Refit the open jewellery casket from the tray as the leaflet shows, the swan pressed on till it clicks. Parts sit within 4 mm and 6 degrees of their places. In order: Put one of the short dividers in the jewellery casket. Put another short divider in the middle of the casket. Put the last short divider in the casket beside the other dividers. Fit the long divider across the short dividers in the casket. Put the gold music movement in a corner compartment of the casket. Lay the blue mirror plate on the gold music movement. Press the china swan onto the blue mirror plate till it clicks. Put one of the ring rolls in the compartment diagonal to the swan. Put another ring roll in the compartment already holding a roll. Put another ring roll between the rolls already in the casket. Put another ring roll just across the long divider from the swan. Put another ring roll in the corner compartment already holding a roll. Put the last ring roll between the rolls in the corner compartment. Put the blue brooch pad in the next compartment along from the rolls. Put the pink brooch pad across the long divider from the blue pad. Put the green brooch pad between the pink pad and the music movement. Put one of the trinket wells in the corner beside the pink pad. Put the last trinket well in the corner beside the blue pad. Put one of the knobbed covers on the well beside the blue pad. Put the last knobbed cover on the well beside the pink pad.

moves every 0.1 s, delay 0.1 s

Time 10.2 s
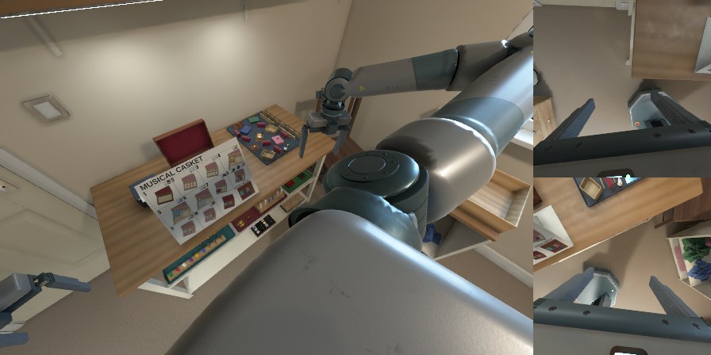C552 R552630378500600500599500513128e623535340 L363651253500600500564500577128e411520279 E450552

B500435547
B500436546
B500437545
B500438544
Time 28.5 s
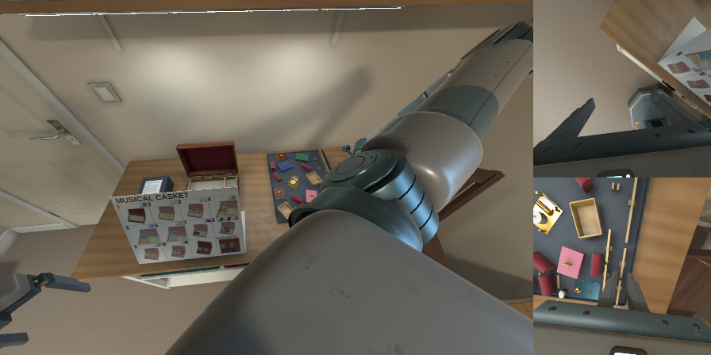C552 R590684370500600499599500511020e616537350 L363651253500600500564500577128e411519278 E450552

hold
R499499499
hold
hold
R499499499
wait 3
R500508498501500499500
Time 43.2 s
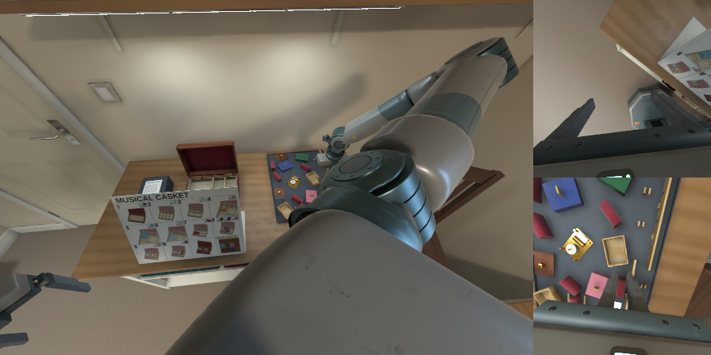C552 R573681383500600500599500511020e613545354 L363651253500600500564500577128e411519279 E450552

R513508499
R505504499
hold
hold
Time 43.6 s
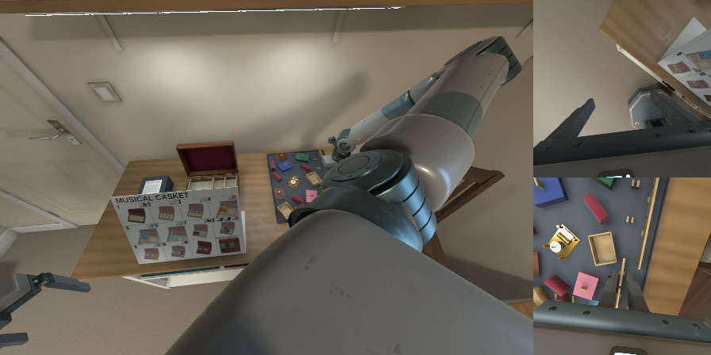C552 R578684383500600500599500511020e613544354 L363651253500600500564500577128e411519278 E450552

R500500498
R499507498
R499515499501500500500
R499520499
R500519499
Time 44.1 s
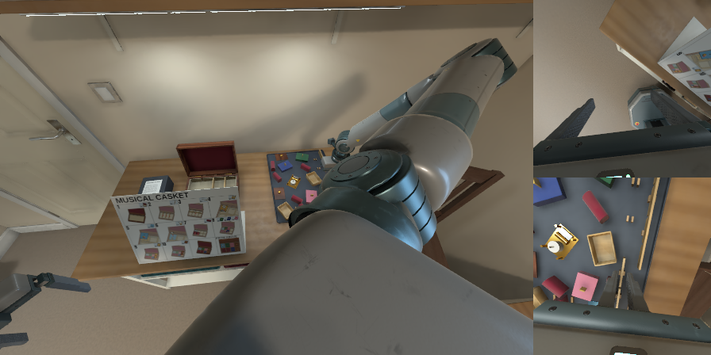C552 R577686383500600500599500511020e612546355 L363651253500600500564500577128e411519279 E450552

R500513498
R500506499
hold
hold
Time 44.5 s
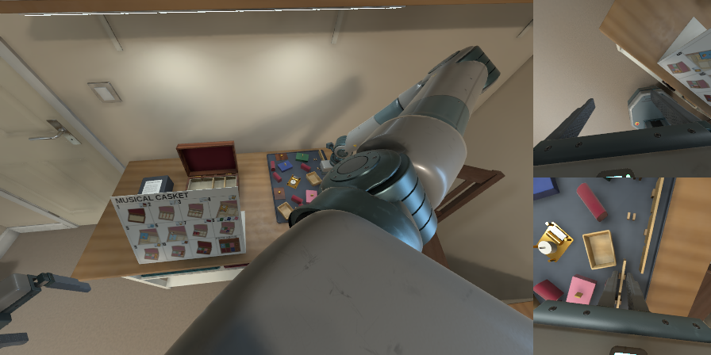C552 R578691383500600500599500511020e610549357 L363651253500600500564500577128e412519278 E450552

hold
R500499499500500500480
hold
hold
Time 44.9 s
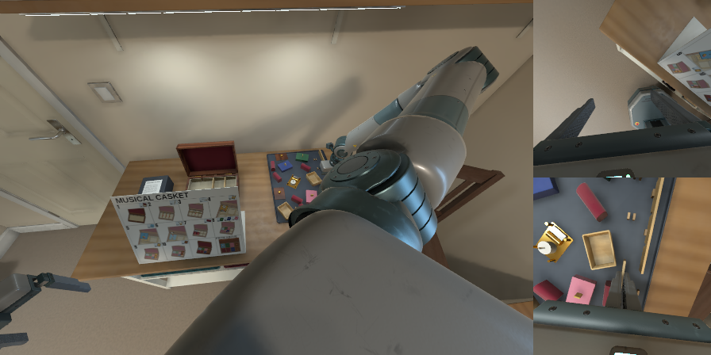C552 R578692383500600500599500511004e610549358 L363651253500600500564500577128e411519278 E450552

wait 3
R500488498
R499477498
R494466498
R485463498e511485487
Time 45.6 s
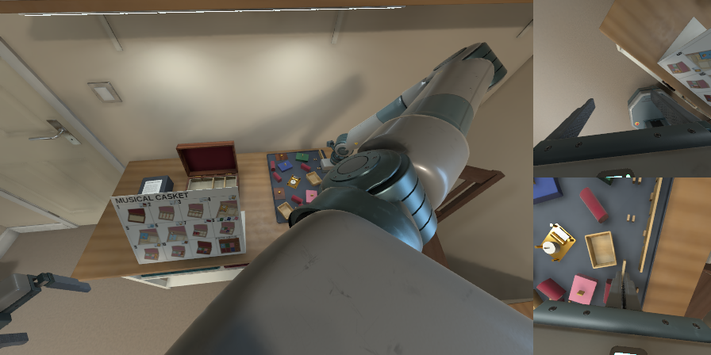C552 R577687383501600500599499511004e611547356 L363651253500600500564500577128e411519278 E450552

R463470498e504498496
R442482498
R425492499
R418497499
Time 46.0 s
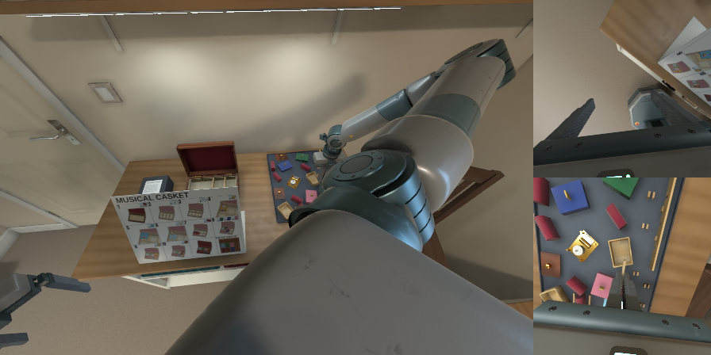C552 R564678383500600500599500511004e613545355 L363651253500600500564500577128e411519279 E450552

R416498499
R416497498
R417497498
R416497498
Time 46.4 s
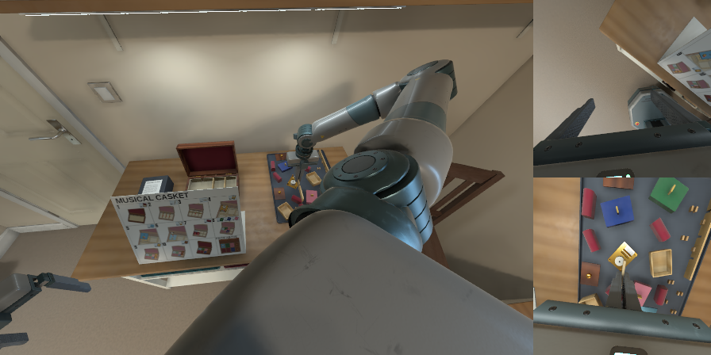C552 R535678383501600500599499511004e603557364 L363651253500600500564500577128e412519278 E450552

R416498498500500501500
R416498498e439535528
R416498498
R416498498501501500500
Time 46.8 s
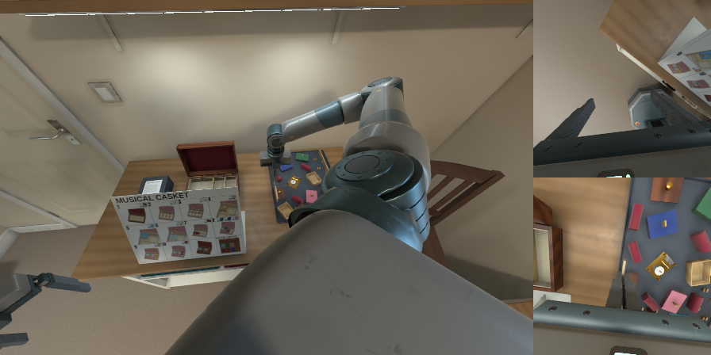C552 R507678382500600500599500511004e585570374 L363651253500600500564500577128e412519278 E450552

R416498498
R416498498
R417498498
R417498498
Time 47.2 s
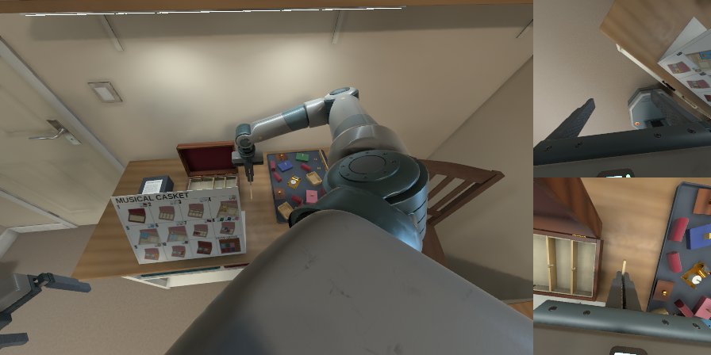C552 R474678382501600500599499510004e555582382 L364651253500600500564500577128e412519278 E450552

R416497498
R416497498e419512498
R416497498501500501500
R418498498
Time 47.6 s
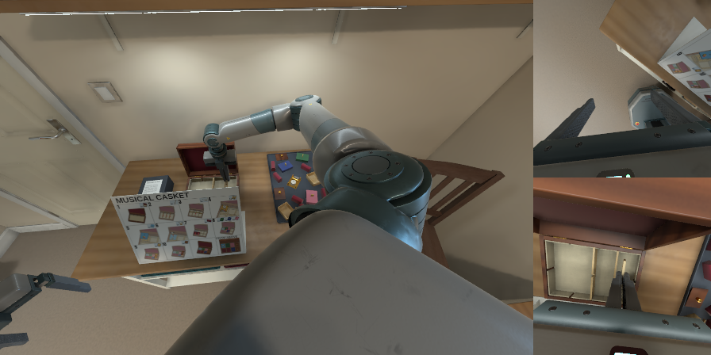C552 R449677382501600500599499510004e535587382 L364651253500600500564500577128e413519278 E450552

R423500498
R431503498
R450507498
R470511498
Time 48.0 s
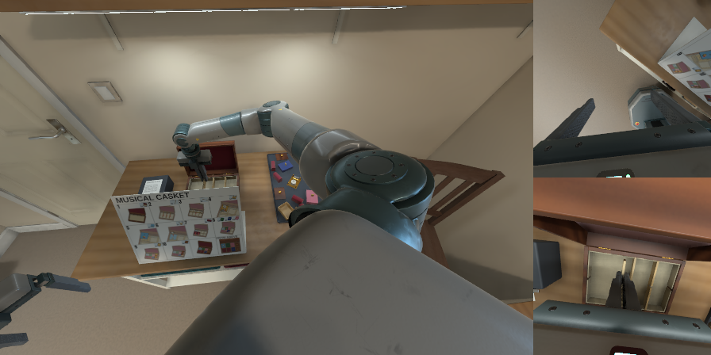C552 R424678382501600500599499510004e509589378 L364651253500600500564500577128e413519278 E450552

R487509499
hold
R500501500
hold
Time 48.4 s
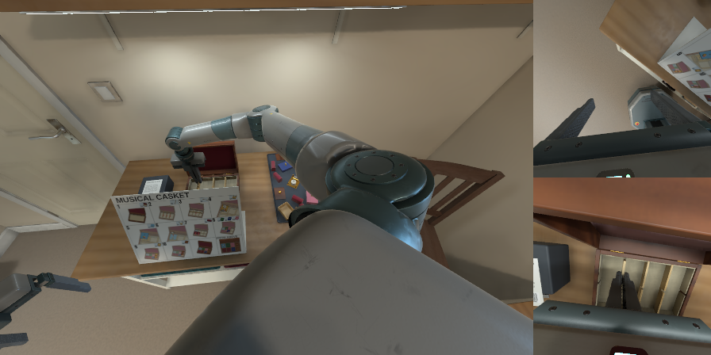C552 R418681382500600500599500510004e501591374 L364651253500600500564500577128e413519278 E450552

hold
hold
R501500499500501500500
R501501499
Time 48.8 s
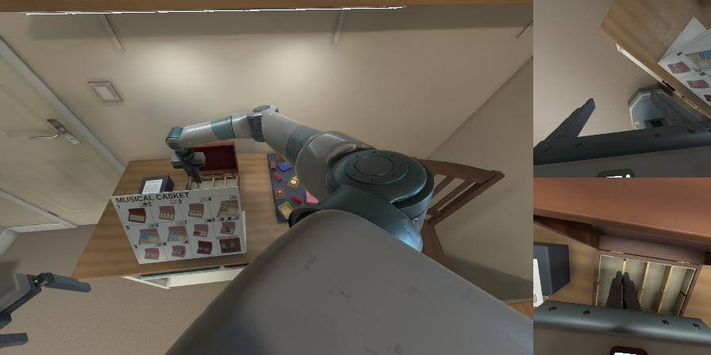C552 R418681382500600500600500510004e501591374 L364651253500600500564500577128e413519278 E450552

R501503499
R500504498
R500505498
R500504498
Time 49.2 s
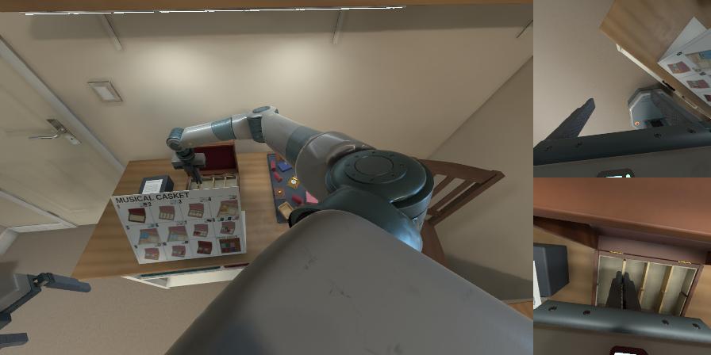C552 R418682382500600500600500509004e500592374 L364651253500600500564500577128e413519278 E450552

R500502499
hold
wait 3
R501501498
R501502498
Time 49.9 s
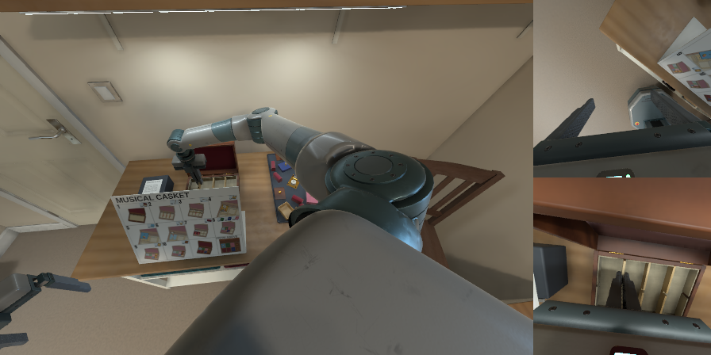C552 R418684382500600500600500509004e500592374 L364651253500600500564500577128e413519278 E450552

R501502498
R500501499
hold
hold
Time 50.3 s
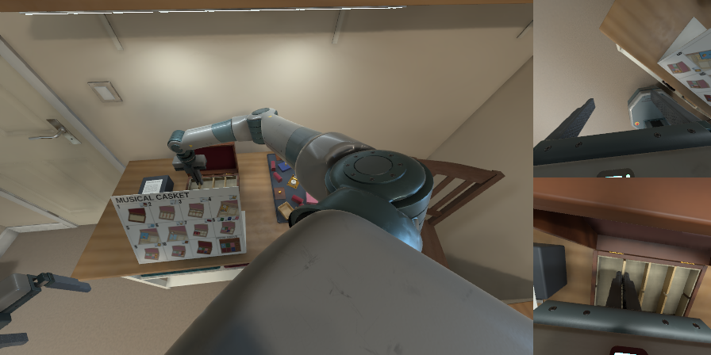C552 R418685382500600500600500509004e500593373 L364651253500600500564500577128e413519278 E450552

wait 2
R500500499
R500503499
R500505499
R500505498
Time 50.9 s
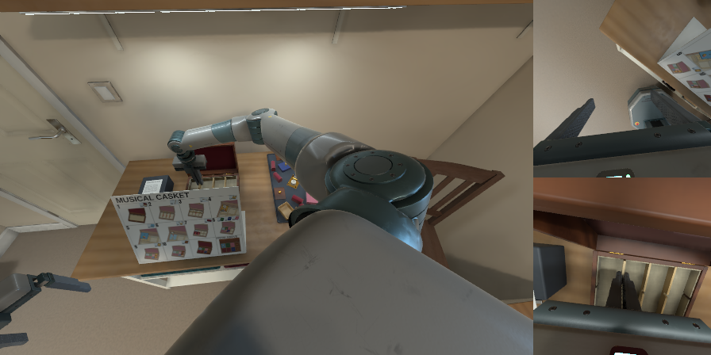C552 R418685382500600500600500509004e500593373 L364651253500600500564500577128e413519278 E450552

R500505498
R501505498
R501505499
R500505499
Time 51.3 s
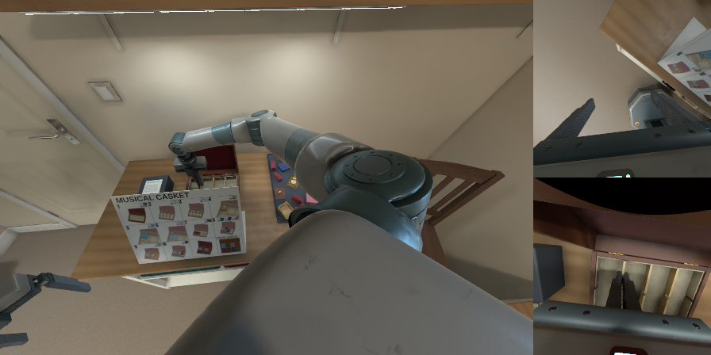C552 R418687382500600500600500509004e499594373 L364651253500600500564500577128e413519278 E450552

R500505499
R500505498
hold
R501501499
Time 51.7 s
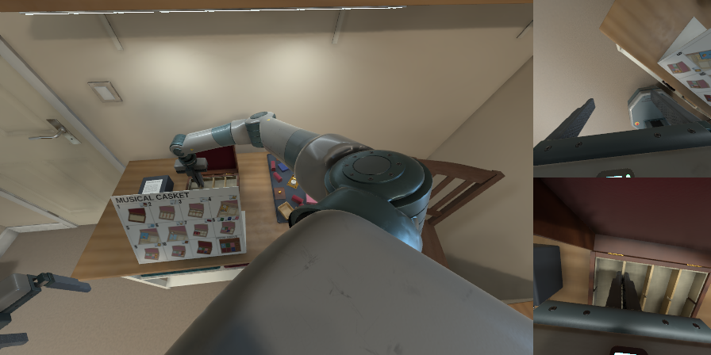C552 R418690382500600500600500509004e499595372 L364651253500600500564500577128e413519278 E450552

hold
hold
R500500499500500499510
hold
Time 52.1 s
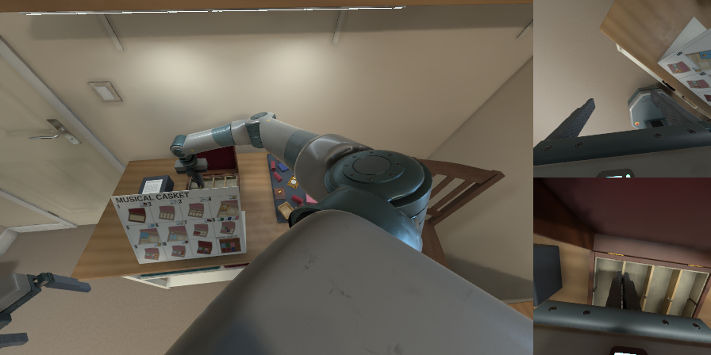C552 R418690382500600500600500509004e499596372 L364651253500600500564500577128e413519279 E450552

hold
hold
R501492498
R501482498
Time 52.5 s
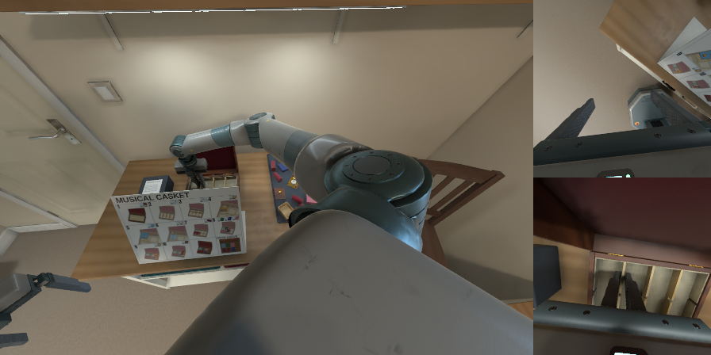C552 R418690382501600500600499509014e498596371 L364651253500600500564500577128e413519278 E450552

R506473499
R515469500
R532472502
R553481504
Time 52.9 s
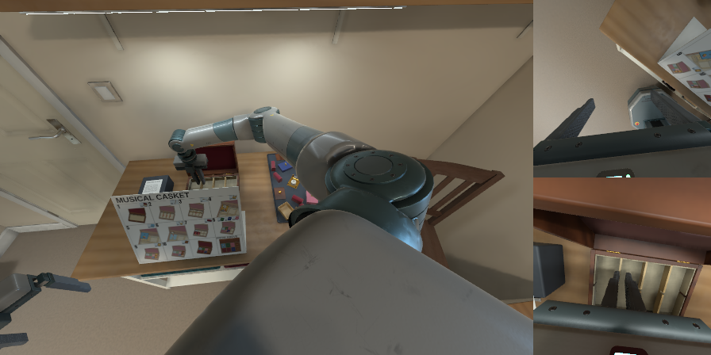C552 R421682382501600501600499509014e502592374 L364651253500600500564500577128e413519278 E450552

R570491505499500500500
R579497504
R581498504
R581499504
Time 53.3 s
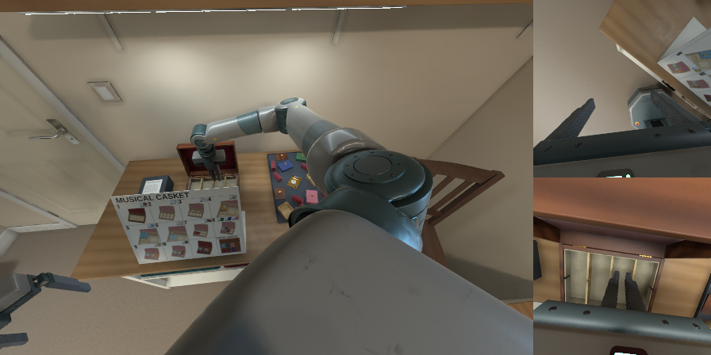C552 R444679384500600501600500509014e523588381 L364651253500600500564500577128e413519278 E450552

R581500504499500499503
R581500505
R581499506500499500500
R581499507
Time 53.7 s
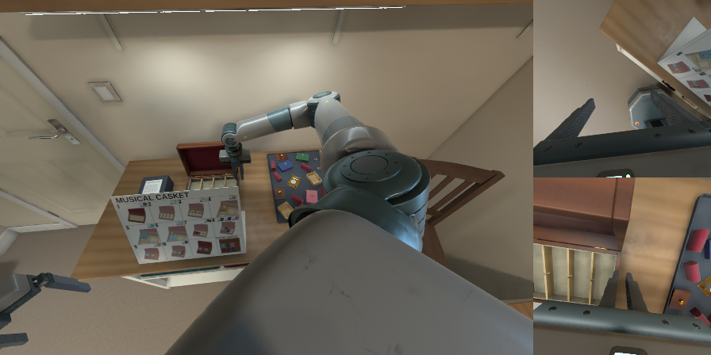C552 R471679386500600500600500509017e549584383 L364651253500600500564500577128e413519278 E450552

R581499508
R580499509
R580499511
R579499512
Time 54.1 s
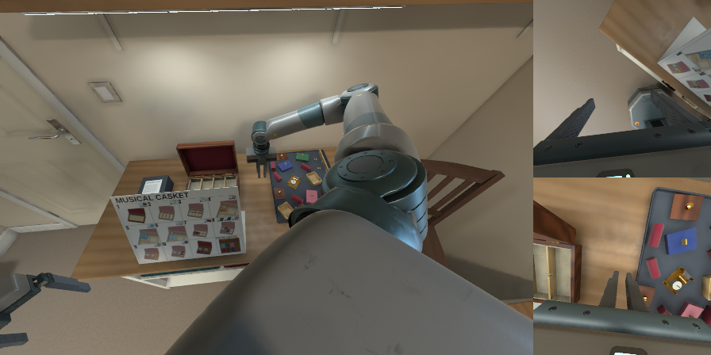C552 R499679390500600500599500510017e573576379 L364651253500600500564500577128e412519278 E450552

R579499514
R579498515
R579499517
R579499518
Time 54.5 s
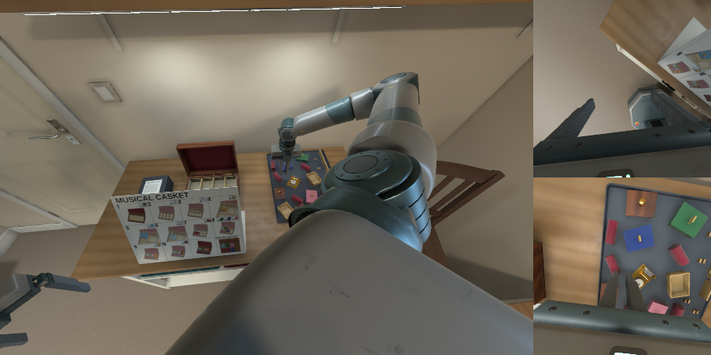C552 R526679395500600500599500510017e591566372 L363651253500600500564500577128e412519278 E450552

R578499519500499499503
R578498519
R578498519
R578498519
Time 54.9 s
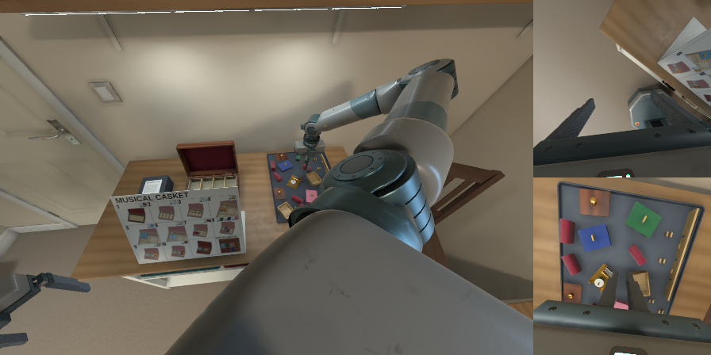C552 R552679402500600500599500511020e603556364 L363651253500600500564500577128e412519278 E450552

R575500518
R569502517e511493491
R556505513
R537509509
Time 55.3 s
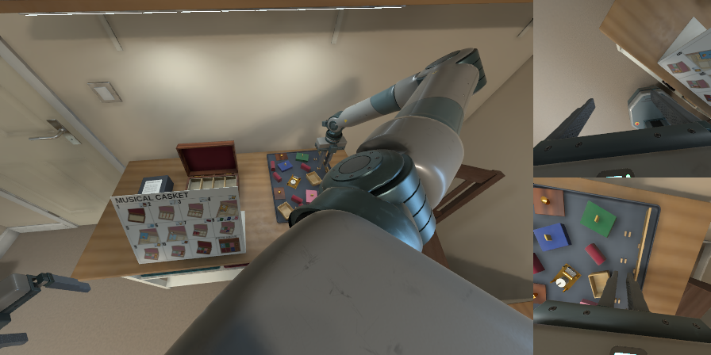C552 R577680409500600500599500511020e608550360 L363651253500600500564500577128e412519278 E450552

R520510504
hold
hold
hold
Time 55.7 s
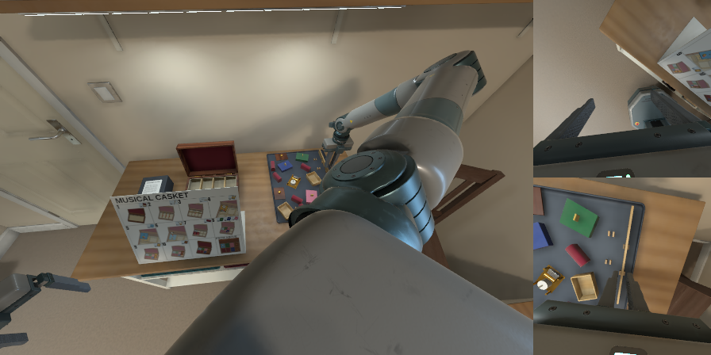C552 R584683410500600500599500511020e608551359 L363651253500600500564500577128e411519278 E450552

hold
R501507499
R501515499
R500520499
R500519499
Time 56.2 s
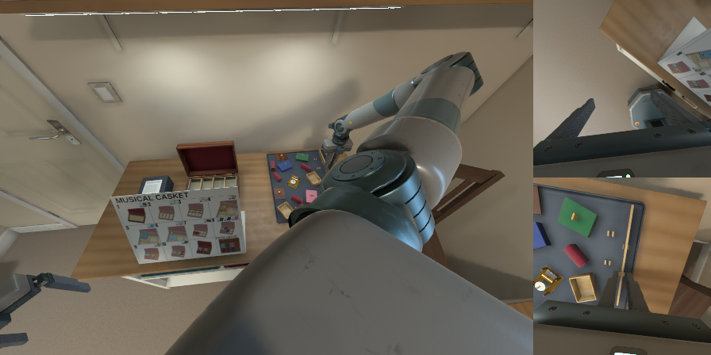C552 R584686411500600500599500511020e607553361 L363651253500600500564500577128e411519278 E450552

R500513498
R500506499
hold
hold
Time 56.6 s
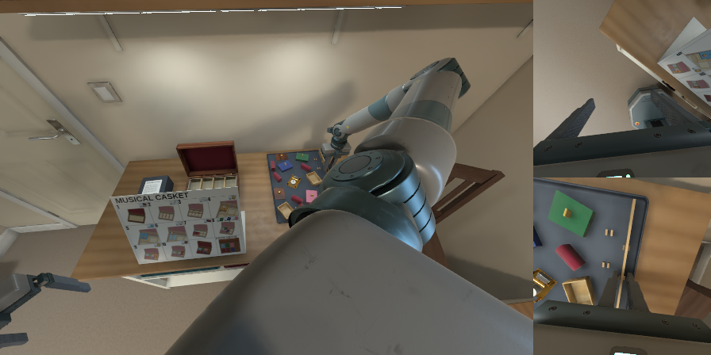C552 R585691410500600500599500511020e605556362 L363651253500600500564500577128e412519278 E450552

R500499498
R500499498500500501480
hold
hold
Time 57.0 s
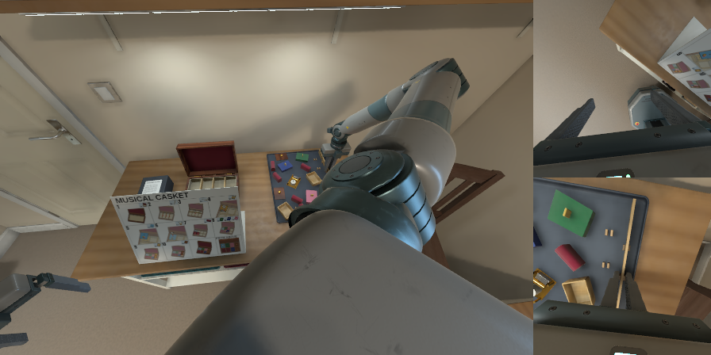C552 R585691411500600500599500511004e605556362 L363651253500600500564500577128e411519278 E450552

hold
hold
hold
R500488499
R498477498500501499500
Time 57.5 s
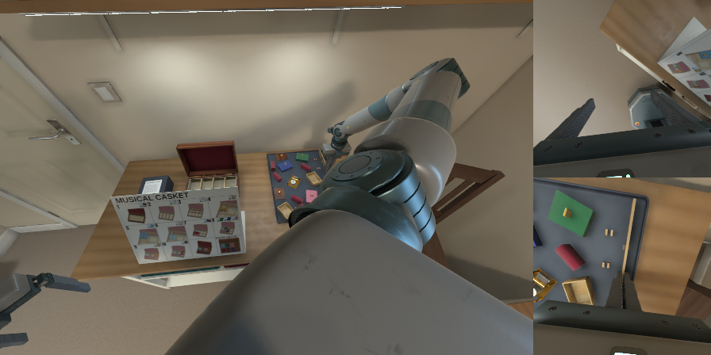C552 R585691410500600500599500511004e605556362 L363651253500600500564500577128e412519278 E450552

R486467496501507500500
R471464492501514500500
R450472487500519500500
R434483483500520500500
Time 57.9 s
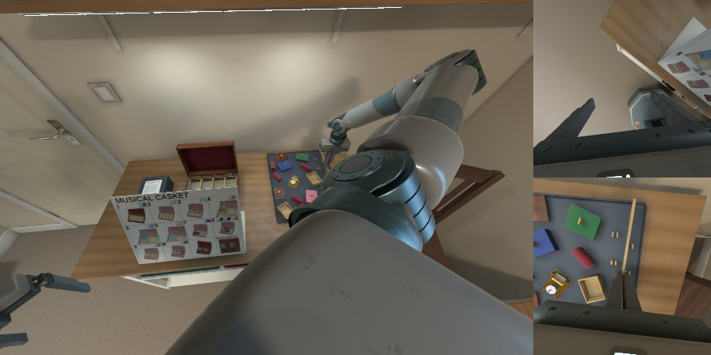C552 R579681409500600501600500501004e608551359 L363651253500600500564500577128e411519278 E450552

R423493482500521500500
R419497481500521501500
R419497480500522501500
R419497479500522501500
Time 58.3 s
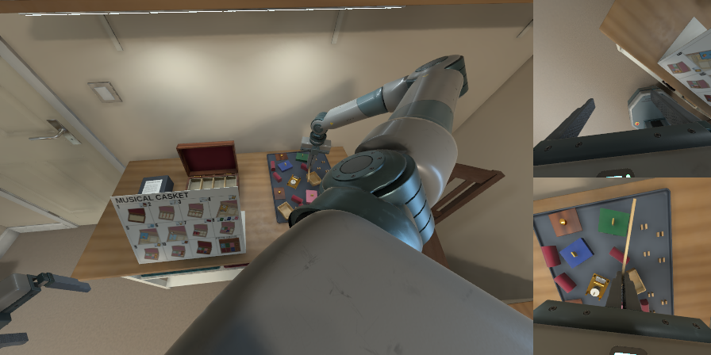C552 R553679403500600500597500477004e605554363 L363651253500600500564500577128e412519278 E450552

R419497479500522501500
R419498480500522501500
R419498480500522500500e454531525
R419498480500522500500
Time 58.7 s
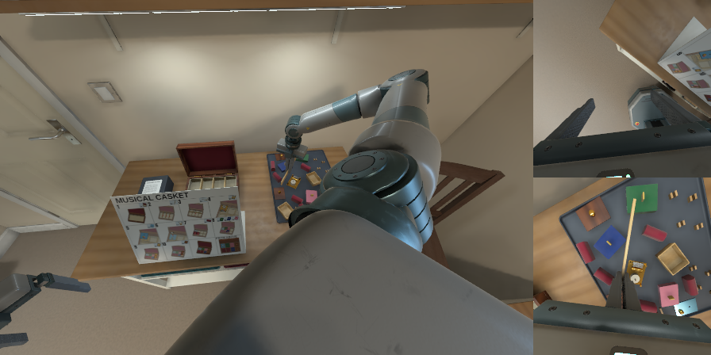C552 R525678397500600500588500452004e595564370 L363651253500600500564500577128e412519278 E450552

R419497480500522500500
R419497480500522501500
R419497480501522501500
R420497479501523500500
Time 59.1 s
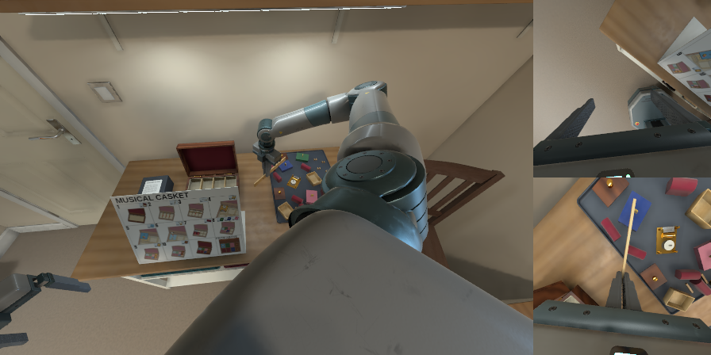C552 R498678390500600500572500431004e577574377 L364651253500600500564500577128e412519278 E450552

R419497479501522500500e429527512
R419497479500522501500e426523509
R419498480500522501500
R420497480500522501500
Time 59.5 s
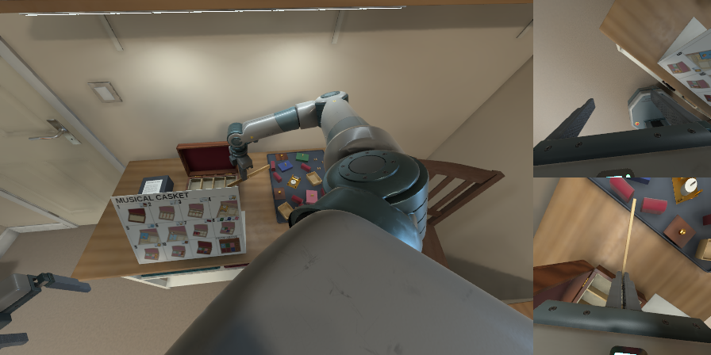C552 R470678384500600500552500414004e554583382 L364651253500600500564500577128e412519278 E450552

R419497480501522501500
R421497479501521500500
R426500480501519500500
R434503483501517501500
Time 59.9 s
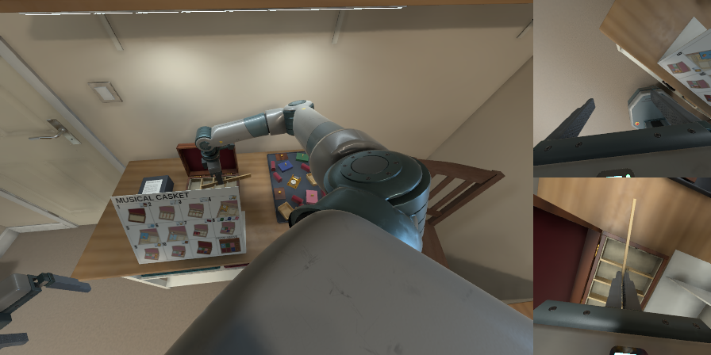C552 R443677377500600500528500404004e529590381 L364651253500600500564500577128e413519278 E450552

R452508487501514501500
R472511492501512501500
R488509496
hold
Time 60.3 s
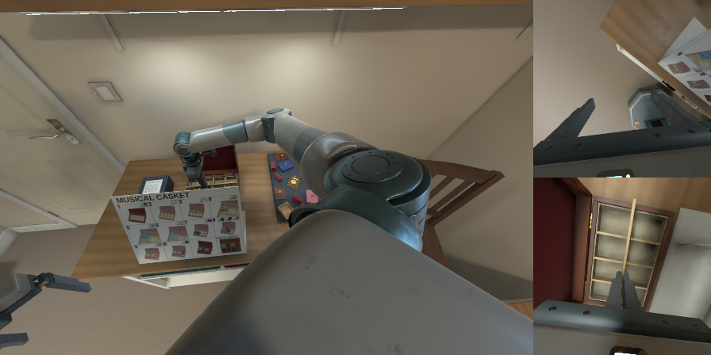C552 R428680373500600501512501401004e512595376 L364651253500600500564500577128e413519279 E450552

hold
hold
hold
R500500499500501500500
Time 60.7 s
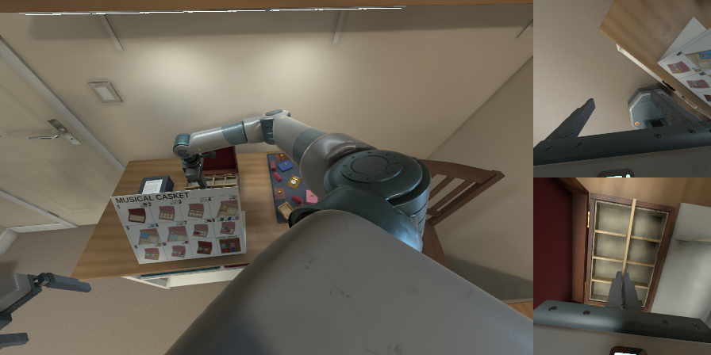C552 R427681373499600501510501401004e510596376 L364651253500600500564500577128e413519278 E450552

R500501499
R500502499
R500503498
R501504498500500499500
